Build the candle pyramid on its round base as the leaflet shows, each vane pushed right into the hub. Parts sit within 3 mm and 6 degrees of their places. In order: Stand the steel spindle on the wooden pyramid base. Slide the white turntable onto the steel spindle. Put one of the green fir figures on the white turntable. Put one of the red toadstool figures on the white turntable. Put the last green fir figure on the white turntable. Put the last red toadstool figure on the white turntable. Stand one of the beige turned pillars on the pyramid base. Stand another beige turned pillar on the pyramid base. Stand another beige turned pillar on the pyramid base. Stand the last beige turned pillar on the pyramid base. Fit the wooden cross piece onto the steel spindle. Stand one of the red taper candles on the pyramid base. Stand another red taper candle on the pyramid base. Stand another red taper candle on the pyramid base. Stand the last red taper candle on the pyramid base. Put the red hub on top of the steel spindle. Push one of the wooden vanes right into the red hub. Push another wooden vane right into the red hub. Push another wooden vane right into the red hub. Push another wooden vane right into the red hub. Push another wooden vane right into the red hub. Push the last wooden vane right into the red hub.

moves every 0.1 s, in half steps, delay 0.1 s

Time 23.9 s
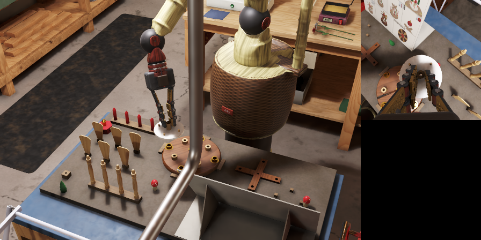C537 R481738564515589457406499465016e535616656

R573468574
R578484570501500499500
R562502552
R534520528
R511522509
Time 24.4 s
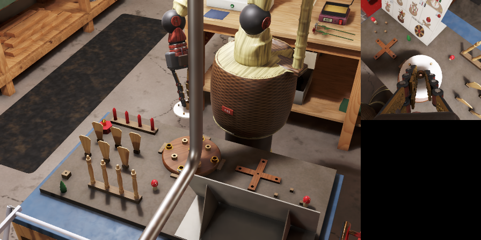C537 R500730583515589457406499466016e552608672

hold
hold
hold
hold
hold
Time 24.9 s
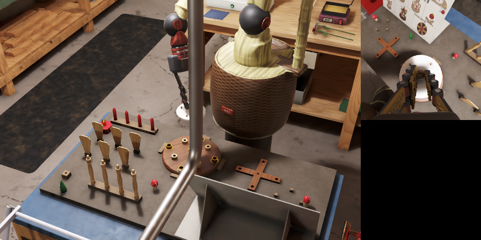C537 R501733584516589457406500465016e551609671

R498504504501500501500
R497512506500500503500
R498518504
R500518506
R501512504
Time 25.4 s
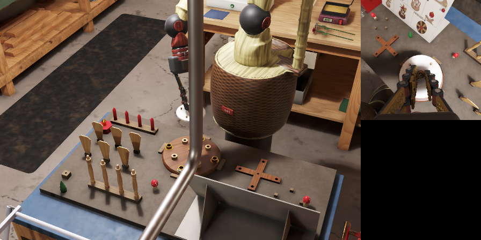C537 R501735584515589457406499465016e551610671

hold
hold
hold
hold
R500534503
R500570503
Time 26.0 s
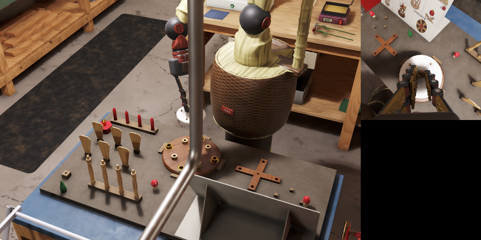C537 R501737585514589457406499465016e550610670

R500594503
R497590503
R500590506
R501590504
R501590504
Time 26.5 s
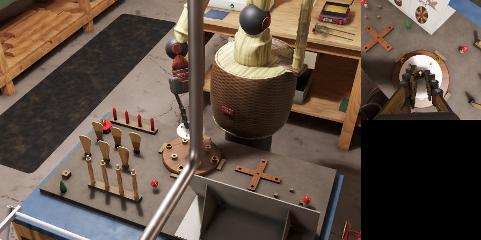C537 R500759584515589458406499465016e541619662

R501586504
R501566504
R500540506500502503518
R501516504
R501504504500500500500
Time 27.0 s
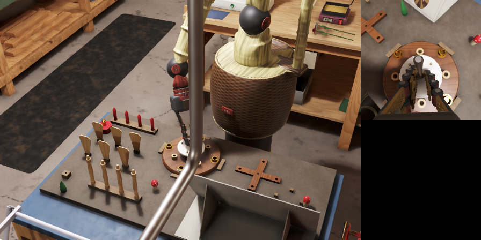C537 R500778584514589457406499465016e535630656

hold
hold
hold
hold
hold
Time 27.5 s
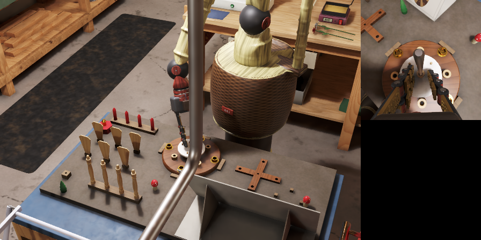C537 R500778585515589457406499465034e534631656

R500492506
R496466517
R489436529500502500500
R480412543500512500500
R468408551501522499500
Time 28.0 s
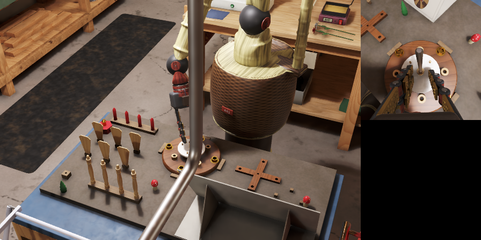C537 R499773587514589457406499466034e537627659

R445422553503528497500
R421446551504530499500
R402478538504532499500
R390500525504532499500
R386510509504530499500
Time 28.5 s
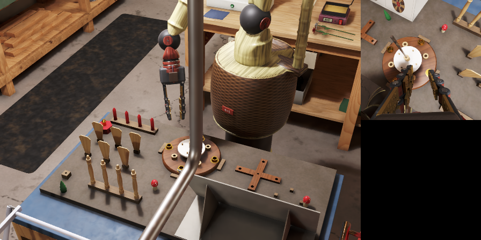C537 R487757599506590456401499486034e540618669

R384506498503530500500
R389502485503530500500
R389500477503532500500
R392500466501532501500
R393500460501532501500
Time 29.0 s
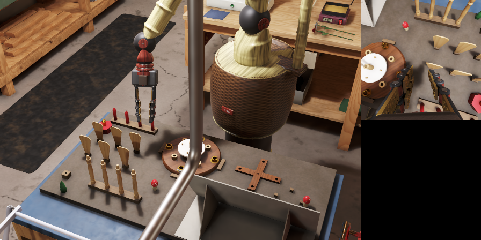C537 R455759597495591459401502515034e524622663

R396498455501532501500
R396496452501530501500
R399500449501530501500
R400502448503532500500
R405508444503532500500
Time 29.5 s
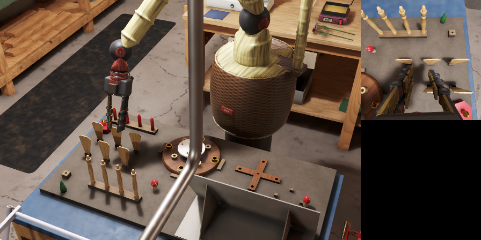C537 R428759586485592463409502540034e509630654

R409512437501532501500
R417520430501530501500
R421524426503530503500
R428530422503532503500
R435536418500532503500
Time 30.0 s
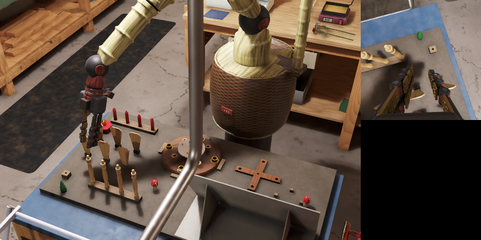C537 R407763572479593470421501561034e496646640

R443542414500530503500
R451546414501528501500
R466538431501522501500
R479528451500514503500
R492510477
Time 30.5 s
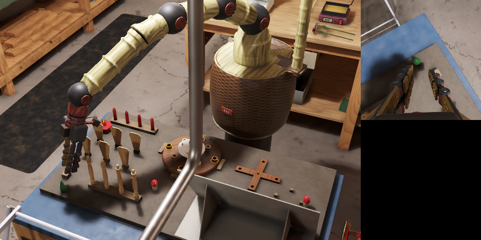C537 R391774551473594479439500579034e487672625

R502500493
hold
hold
hold
hold
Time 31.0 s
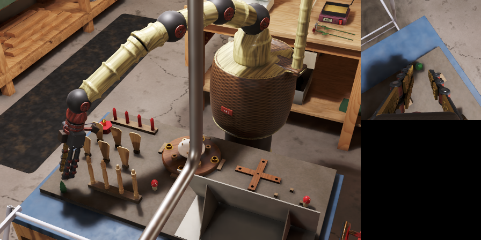C537 R389776546471593480442499582034e487676623

R501496499
R504496499
R504496499
hold
hold
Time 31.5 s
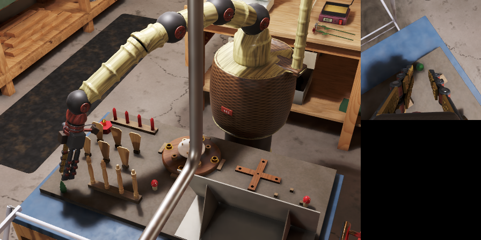C537 R389777545471593480442499582034e487676622

hold
R491536490
R480574481497500500500
R481586482499500499500
R485552489
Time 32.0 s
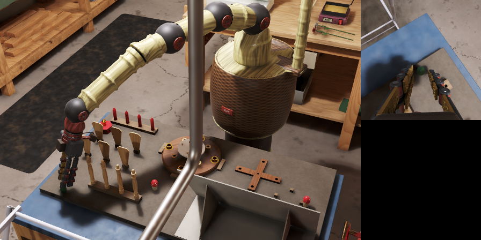C537 R386786543471594480442500582034e484687621

R496516498
hold
hold
R506496503500500500466
R504500502
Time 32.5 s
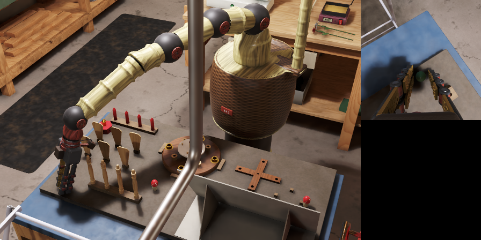C537 R384791541471593479442500582034e483695620

hold
hold
hold
hold
hold
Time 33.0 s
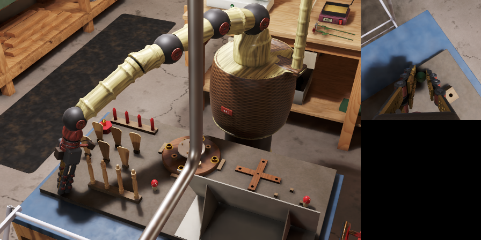C537 R384791541471593479442500582022e483696620

hold
R506492503
R506474503
R506450503499502501500
R507422507500516500500
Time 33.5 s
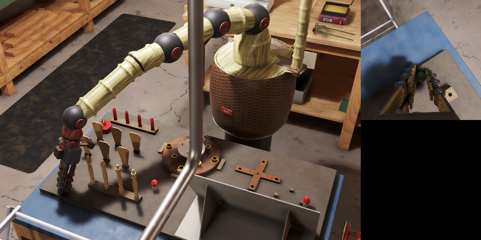C537 R384789541471593479443500582022e483695620

R514408515501532499500
R522404524501540499500
R531408534500542500500
R542422548501542499500
R550432557503544500500
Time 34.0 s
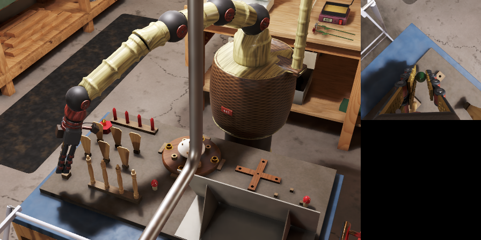C537 R388767546466593487468501595021e488674621

R558448563501544499500
R567458564501542499500
R575468561503542497500
R580472554503544497500
R586480546503544497500
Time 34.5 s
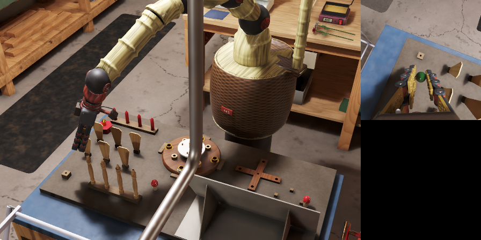C537 R404756561464593501504501600021e500651626

R593488539501542499500
R596496531501542499500
R598502524501544499500
R597508520503544497500
R597514514501542499500
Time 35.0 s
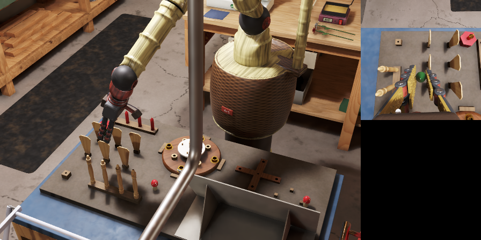C537 R428755569467593514541501591021e512639628

R599514510501542499500
R600516508501542499500
R599516507500542497500
R597518508500542497500
R596516507500544497500
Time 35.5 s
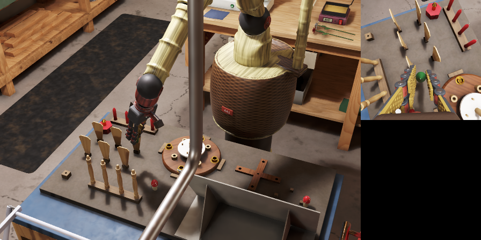C537 R452760571474593525571501571021e521636625

R596516507501544499500
R596516507501542499500
R597518508499542499500
R597516508499542499500
R596516507500542497500
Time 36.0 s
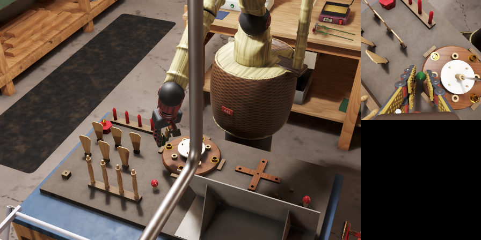C537 R477764572485593533592501540022e529636622

R595520505500542497500
R587528506500540497500
R562534505499530499500
R531536504499516499500
R508524503
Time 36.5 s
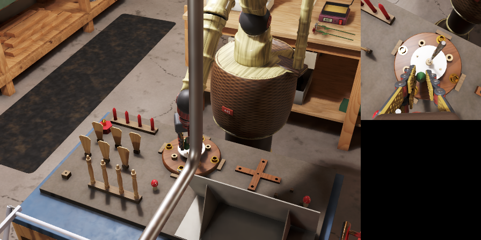C537 R497771573496593536599501510022e535637620

hold
hold
R501494504500500500500
hold
hold
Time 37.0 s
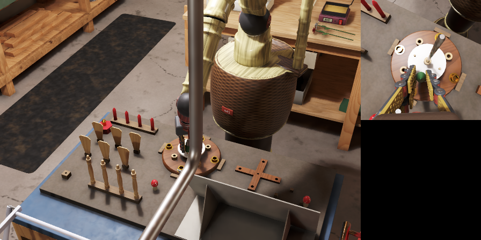C537 R498774573497593536600500509022e534638619

hold
hold
hold
R498496504
hold
R498496504
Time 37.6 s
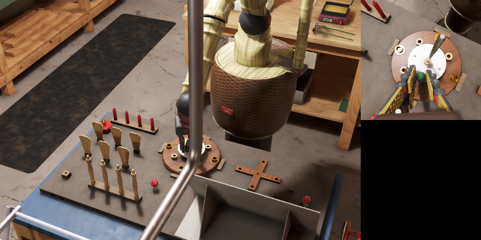C537 R497774573497593536600500509022e534638619

hold
hold
R500502506
R498508507501502501500
R498512507
R498512504
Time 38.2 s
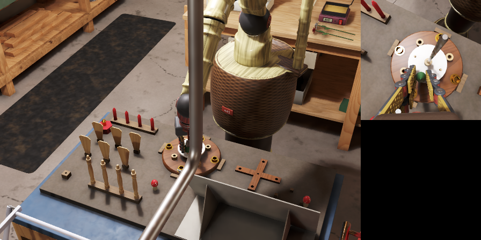C537 R497775574497593536600500508022e534639618

R500512503499500501500
R501512504
R501508504
hold
hold
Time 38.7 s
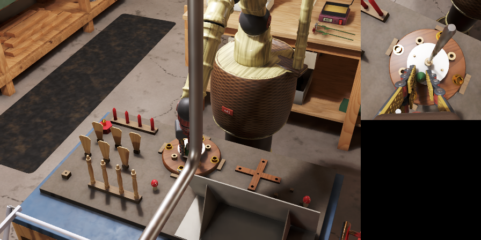C537 R497779574496593536600501508022e533641617

hold
hold
R500496503500500500512
hold
hold
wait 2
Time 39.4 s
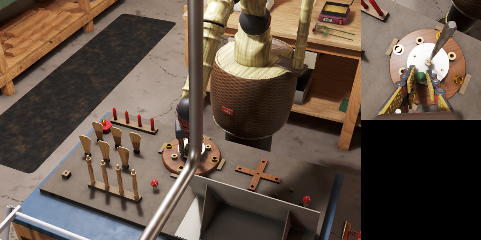C537 R497778574496593536600501508026e533641617

hold
R500474494
R501432477
R514408460499492499508
R537416452497478497500
